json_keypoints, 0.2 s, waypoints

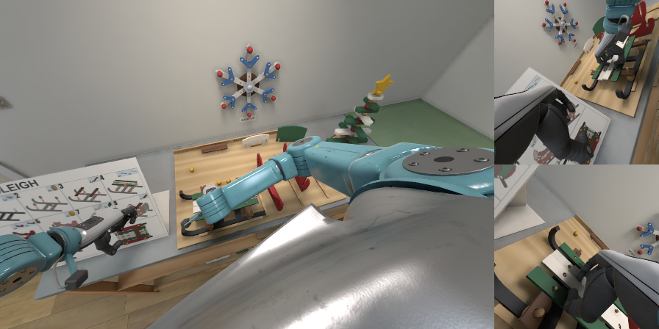R 379 -90 71, -5 0 -100, 95 -30 -4, 9, tips 18 30 107, 18 63 108, 6 44 63. L 398 157 166, 0 -1 -100, -70 71 0, 27, tips 16 -18 107, 16 -76 108, 6 -43 74. Base. Head -35 52. Camera 96 -43 653, 51 -35 -79, -57 -82 0
{"right": {"points": [384.0, -90.7, 190.6, 365.0, -86.1, 71.3, 392.2, -94.7, 70.1], "thumb": [17.6, 30.1, 106.6], "index": [17.7, 62.8, 108.0], "middle": [6.5, 44.5, 62.9]}, "left": {"points": [398.9, 158.2, 286.3, 381.9, 173.9, 166.2, 415.0, 140.6, 166.4], "thumb": [16.5, -18.0, 106.5], "index": [16.5, -76.4, 107.9], "middle": [6.1, -43.4, 74.0]}, "base": [0.0, 0.0, 0.000], "head": [-0.608, 0.907]}

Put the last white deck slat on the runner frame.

{"right": {"points": [384.0, -90.6, 192.1, 365.2, -86.2, 72.8, 392.0, -94.7, 71.6], "thumb": [18.1, 29.6, 106.6], "middle": [6.5, 44.5, 62.8]}, "left": {"points": [399.3, 158.0, 286.0, 381.8, 174.1, 166.0, 415.5, 140.5, 166.1], "thumb": [16.2, -17.6, 107.2], "index": [15.7, -76.8, 107.9], "middle": [6.1, -43.5, 74.1]}, "base": [0.2, -0.2, 0.000]}
